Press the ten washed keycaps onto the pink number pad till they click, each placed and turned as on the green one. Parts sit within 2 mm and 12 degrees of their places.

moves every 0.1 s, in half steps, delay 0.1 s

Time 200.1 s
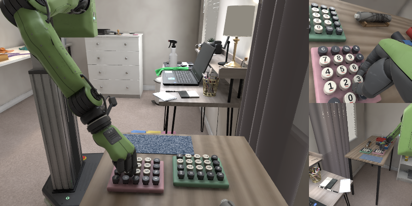C522 R481600374510599510573500432006t515532624i516562625m506545562r490543556e417496405

hold
Rt500507498i501493498
Rt500502500i500498500
Rt500499500i500501500
Rt500498500i500502500
Rt500497500i500503500
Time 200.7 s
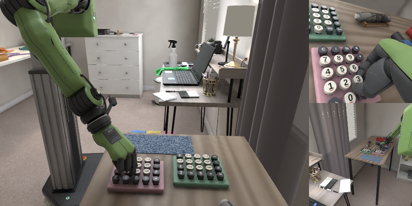C522 R481600374510599510573500432009t516530625i516563626m506545562r490543556e417496405

Rt500496500i500504500
Rt500496500
hold
Rt500497500
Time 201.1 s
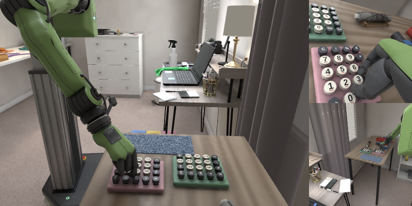C522 R481600374510599511573500432013t516528624i516566626m506545562r490543556e417496405

hold
R500500500502500500500i500502500
R500496500508498502500t499497500
R500492498514496501500t499496500
R499486496518492502500
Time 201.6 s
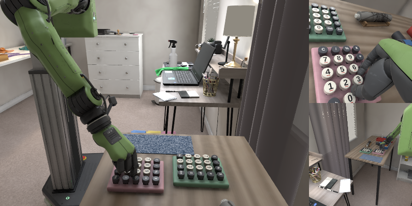C522 R482599374509599514574503433015t515526624i516567625m506545562r490543556e419494404

R501482496520490500500
R503480497516490499500t500500501m500499503r500499502
R503482497512492501500t500502500i499500500m500499507r500498506
Rt500502500m500498507r500497507
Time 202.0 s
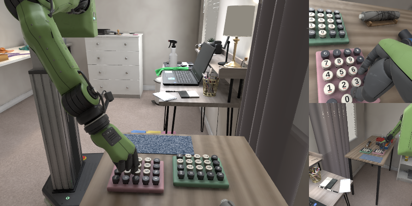C522 R482596374508596528578511439017t515524624i516568626m506544564r490543557e421492404

R500496500m500500506r500498506
Ri500499500m500500502r500499504
Rm500500502r500500503
Rt501501500i500501500m500500502
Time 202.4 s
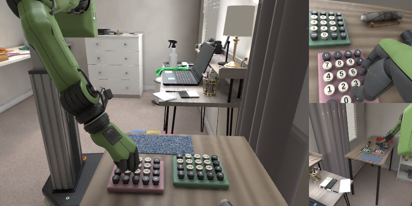C522 R482595374507595530579513440015t515525624i515568626m506543571r490540564e422492404

Rt520510499i500512501m499501512r500500503
Rt543528489i501539495m498518541r499501522
Rt549547474i504561481m496565551r496533551
Rt529557460i507556475m498599524r493586541
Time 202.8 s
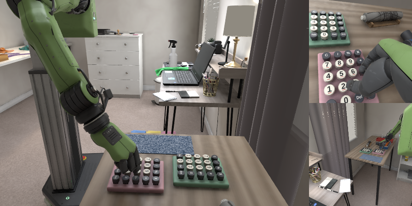C522 R482595374507595529579513440015t548542620i515594625m505549601r490539580e422492404

Rt496554459i508530482m500590488r493602505
Rt488533474i508511491m501553475
Rt497510489i504504496m501511492r500518489
Rt501496503i498489510m500486510r501498501
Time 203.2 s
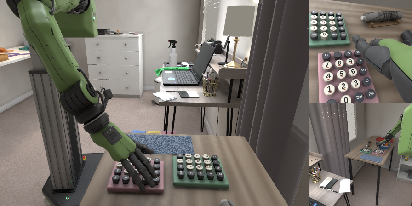C522 R482595374507595529579513440029t561600577i524637603m504649607r482639604e422492404

Rt497481512i491456525m499441521r502465518
Rt484469514i492425524m501407493r504421505
Rt471459505i496426510m502416460r506411471
Rt468462494i500455499m502455455r506440447
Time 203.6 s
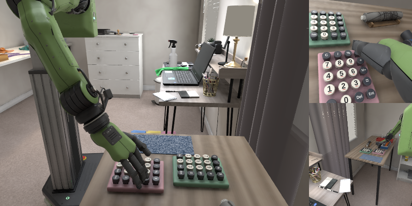C522 R482595374507595529579513440000t550578589i517581629m505569616r486578618e422492404

Rt478474493i500484497m501488475
Ri500496499
Rt496496498i500497500m500499494
R500498500498498498500t497497498r500500499
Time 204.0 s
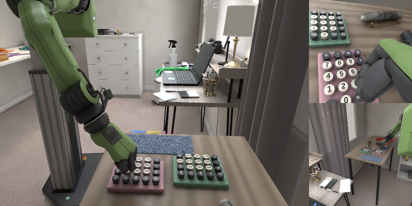C522 R482595374507595529579513440000t523546582i517552626m506544580r490540567e422492404

R500498500497490497500t498498498i501496499
R500498502495482495500i500497499
R500498502493476494500
R498496500491474492500
